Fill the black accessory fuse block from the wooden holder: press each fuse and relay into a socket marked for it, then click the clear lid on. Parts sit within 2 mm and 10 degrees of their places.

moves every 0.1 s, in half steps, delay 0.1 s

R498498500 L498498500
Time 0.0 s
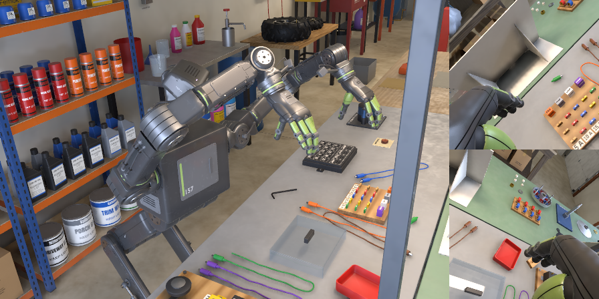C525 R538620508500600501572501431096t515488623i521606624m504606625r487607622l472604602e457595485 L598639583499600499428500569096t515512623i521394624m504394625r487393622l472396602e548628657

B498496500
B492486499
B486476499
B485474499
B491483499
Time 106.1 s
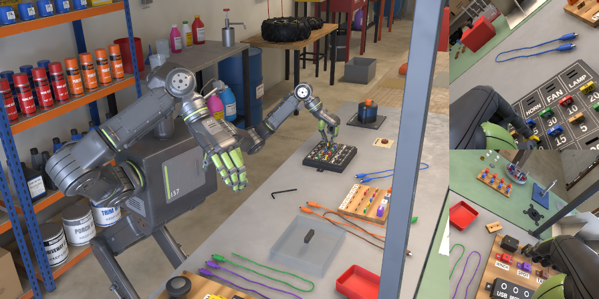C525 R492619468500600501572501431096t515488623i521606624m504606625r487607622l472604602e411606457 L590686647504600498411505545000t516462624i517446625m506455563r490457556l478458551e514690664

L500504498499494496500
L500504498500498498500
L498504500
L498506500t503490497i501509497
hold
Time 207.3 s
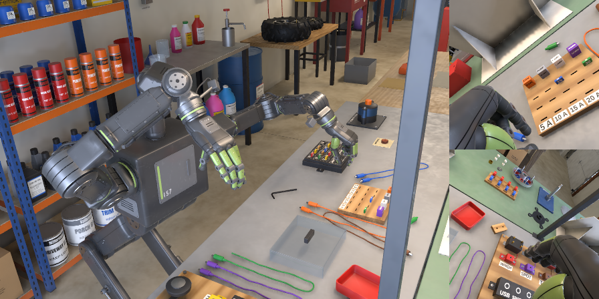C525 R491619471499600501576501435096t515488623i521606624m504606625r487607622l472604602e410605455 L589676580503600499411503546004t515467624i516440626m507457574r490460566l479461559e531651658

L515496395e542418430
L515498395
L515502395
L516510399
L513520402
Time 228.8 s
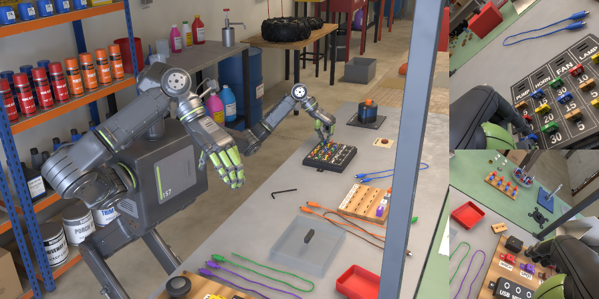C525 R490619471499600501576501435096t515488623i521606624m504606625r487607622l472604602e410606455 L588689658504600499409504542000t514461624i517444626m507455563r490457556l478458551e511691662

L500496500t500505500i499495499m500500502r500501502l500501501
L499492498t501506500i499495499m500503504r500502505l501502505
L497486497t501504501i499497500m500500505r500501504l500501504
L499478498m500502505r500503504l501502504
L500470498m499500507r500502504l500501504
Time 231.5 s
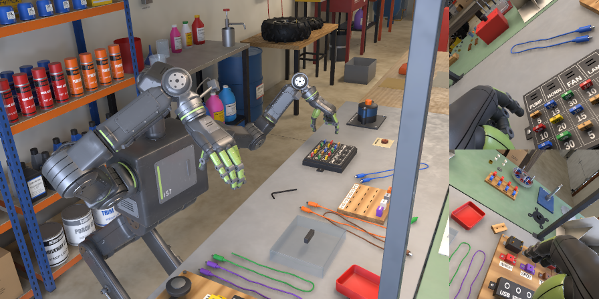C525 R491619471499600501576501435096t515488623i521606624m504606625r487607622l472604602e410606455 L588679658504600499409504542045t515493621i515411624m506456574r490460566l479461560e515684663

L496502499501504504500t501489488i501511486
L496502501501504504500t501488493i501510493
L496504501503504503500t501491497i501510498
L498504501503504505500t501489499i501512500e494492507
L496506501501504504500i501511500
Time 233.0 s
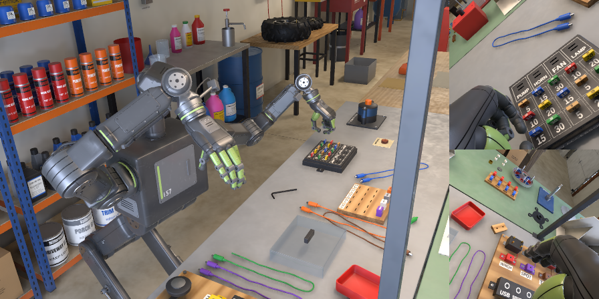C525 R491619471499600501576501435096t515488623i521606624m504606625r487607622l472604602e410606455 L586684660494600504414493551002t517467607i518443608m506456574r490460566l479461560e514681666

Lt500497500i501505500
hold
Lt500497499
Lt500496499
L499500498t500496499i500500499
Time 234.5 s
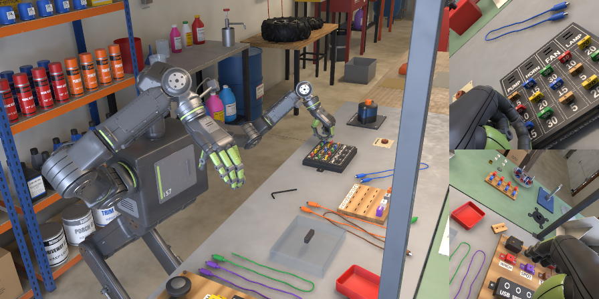C525 R490619471500600501576501435096t515488623i521606624m504606625r487607622l472604602e410605455 L586691660493600503414492551000t518461606i520450606m506456569r490459561l479460555e512684665

L499532504501500504500
L499536504501500506500
L499538506t500498500
Lt500498500
Li500500502
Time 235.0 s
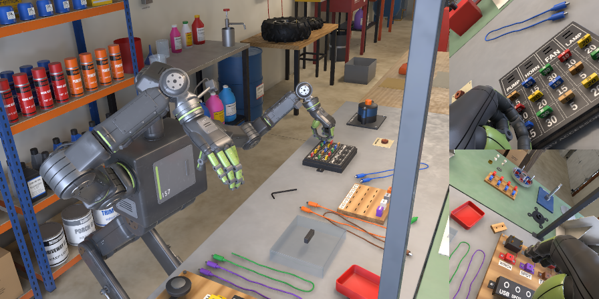C525 R490619470500600501576501435096t515488623i521606624m504606625r487607622l472604602e410605455 L586692660494600502415494552000t518462605i520451605m506456568r490459561l479460555e511685665

hold
Lt500498500
L498516501502500507500
L497492497503500503500i500499502
L491482486
L482478471
L476486463e484500508
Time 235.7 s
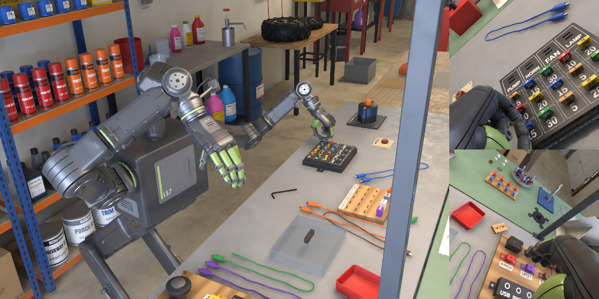C525 R491619471499600501576501435096t515488623i521606624m504606625r487607622l472604602e410605455 L585690659493600503415492551000t518461605i520449607m506456568r490459561l479460555e511685665

L478498464e474500512
L485510476e479502509
L496516491
L500520500500500502500i500502500
L501526502501500504500
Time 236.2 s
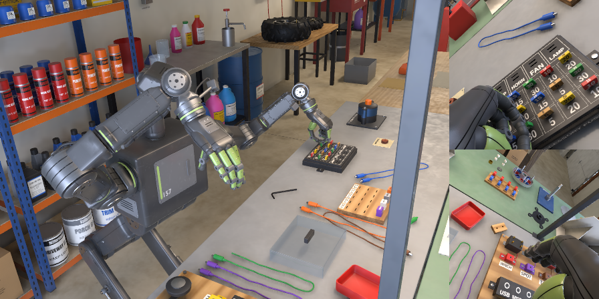C525 R490619471500600501576501435096t515488623i521606624m504606625r487607622l472604602e410605455 L582691653493600503415493552000t518461605i520450606m506456568r490459561l479460555e507686667

L501534504i500500501
L501540506501500506500
L500536508
Lt500498500
Li499499502
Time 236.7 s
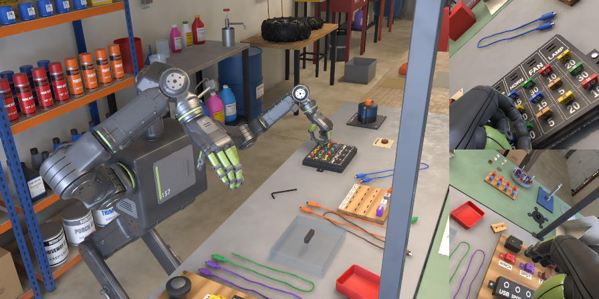C525 R489619470500600501576501435096t515488623i521606624m504606625r487607622l472604602e410605455 L582692653494600503415493552000t518462605i520451604m506456568r490459561l479460555e507686667

hold
hold
L499514506503498505500i500498502
L498490501503498503500
L492480490i500499502
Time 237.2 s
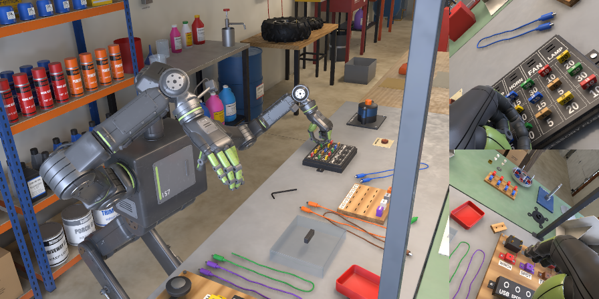C525 R490619471500600501576501435096t515488623i521606624m504606625r487607622l472604602e410605455 L582692653493600503415492552000t518462605i520450605m506456568r490459561l479460555e507686667

L484478473
L478486464t500497499i500503499e488500505
L478498464t501495498i501505498m500500498r500499498l500500498e479496511
L485510476t500497498i500503498m500500497r500500497e479498509
L496516493t500499500i500501500r500499498l500499498
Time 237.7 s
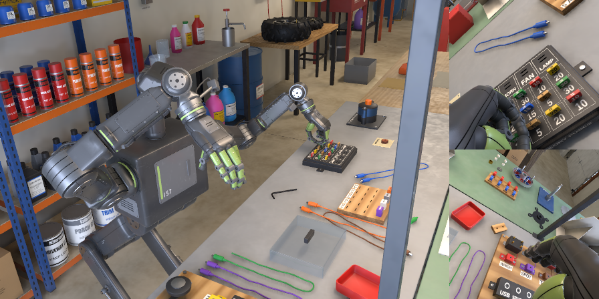C525 R490619471499600501576501435096t515488623i521606624m504606625r487607622l472604602e410606455 L578689647493600504415492551000t517461605i520450607m506456568r490459560l479460555e505686668

L500520500500500502500i499500500m500500499
L501524504t500499500m500500501r499500501l501500501
L501532504501500504500t500499500i500499501m500500502
L501538506501500506500m500500502r500501502
L501534506
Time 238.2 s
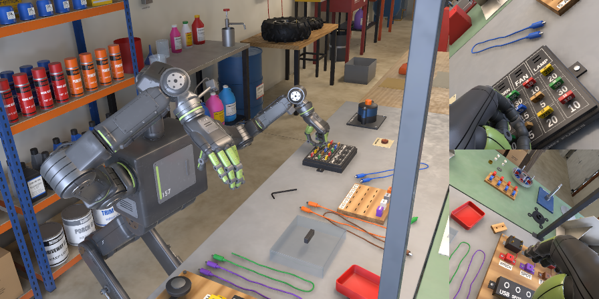C525 R490619471500600501576501435096t515488623i521606624m504606625r487607622l472604602e410605455 L577692646493600503415493552000t517462605i520451605m506456566r490458559l479459554e504686668

Lm500500501
Lt500499500
hold
L499530504
L498512501503500505500
L494490499503500503500
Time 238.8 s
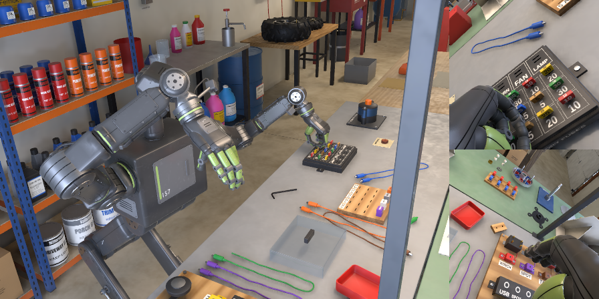C525 R490619470500600501576501435096t515488623i521606624m504606625r487607622l472604602e410605455 L578692646494600503415493552000t517462605i520451604m506456568r490459560l479459554e504687668

L489480485
L484478472t500498500l500500501
L478488464t501496498i501503498m500500499r500500499l500500499
L478500464t501495498i501504498m500500497r500499498l500500498
L487510476t501497499i500503499r500499497
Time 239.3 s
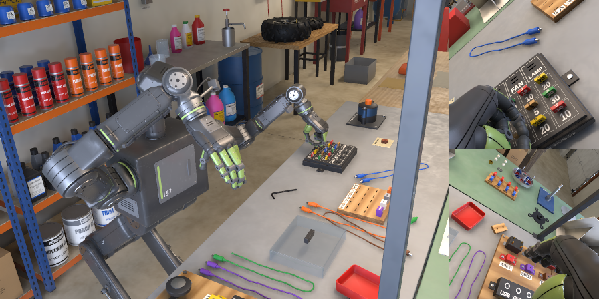C525 R490619471499600501576501435096t515488623i521606624m504606625r487607622l472604602e410605455 L574689640493600504415492551000t517461605i521450606m506456567r490459560l479460554e503687668

L496514493t500500501i499500500m500499498l500499499
L500518500t501500500m500500501r499500500
L500524502500500502500t500499500r500500502l500500501
L501530504501500506500t500499499m500500502l501501502
L501538506t500499500
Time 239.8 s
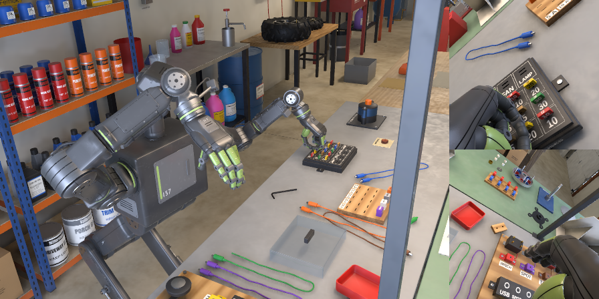C525 R490619471500600501576501435096t515488623i521606624m504606625r487607622l472604602e410605455 L573691638494600503415493552000t517462605i520451605m506456566r490458559l478459553e502689667

L501534504m500500501
Lr500501501
Li500498503m500500501
Lm500500501
hold
L498512501503500505500
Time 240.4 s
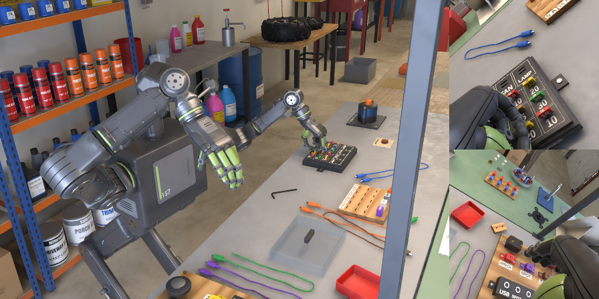C525 R490619471500600501576501435096t515488623i521606624m504606625r487607622l472604602e410605455 L573692638494600502415493552000t517463605i520451604m506456568r490459561l479460555e502689667

L495490497503500503500
L489480485502500500500e503488505
L484478473i500501500
L479488466t500496498i500504498m500500499r499499499
L480498464t501495498m500500497r499499498l500499498
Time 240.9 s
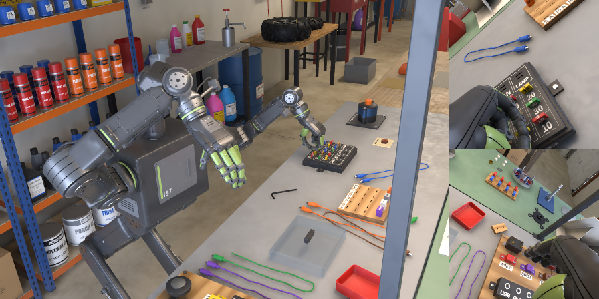C525 R491619471499600501576501435096t515488623i521606624m504606625r487607622l472604602e410605455 L570689634493600503415493552000t517462605i520450607m506456568r490459560l479460555e502688668

L487508476t501496499i500503499r500499497
L496516491500500502500t501500500i500499500
L500518500m500500501r500500499
L500522502501500504500r500500501l500501501
L500528502t500499500m500500502r500501502l500501502
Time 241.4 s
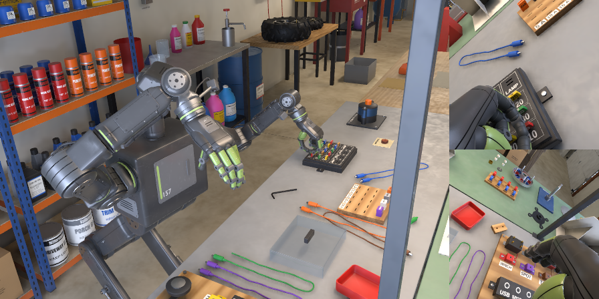C525 R490619471500600501576501435096t515488623i521606624m504606625r487607622l472604602e410605455 L569691631493600503415493551000t518462605i520450605m506456566r490458558l478459553e501689667

L499536504
L499536504502500507500m500500501
hold
hold
L498506501503500505500
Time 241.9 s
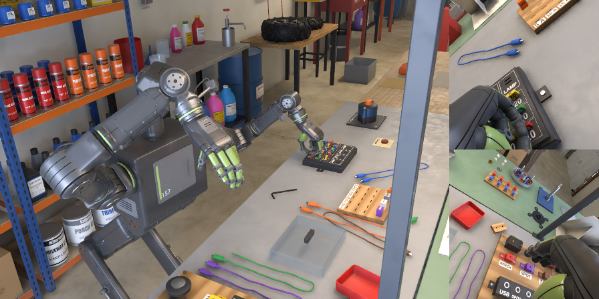C525 R490619471500600501576501435096t515488623i521606624m504606625r487607622l472604602e410605455 L569692631493600503414493551000t518462605i520451603m506456568r490459560l478460554e501690667

L498486501501500502500r500500501
L510482509i500500502
L524482520500502498500t500498499i500502500m500500501
L539486536t501495498i501504498m500500499r500499499l501500499
L552490549m500500497r500499497l500499498
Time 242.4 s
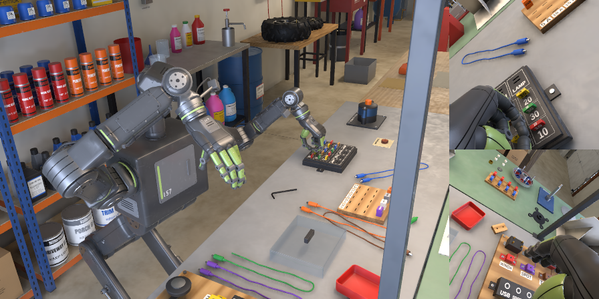C525 R491619471499600501576501435096t515488623i521606624m504606625r487607622l472604602e410605455 L573689636493600503415493552000t517461605i520450607m506456568r490459560l478460554e504687668

L559496555t500499500i500501500l500499498
L557500555i499500500m500500499r500500499l500500499
L546502542m500500501r500500501l501500501e518472504
L530506528m500500502e509480504
L515512514m500500502r500500502l500500502e502496500
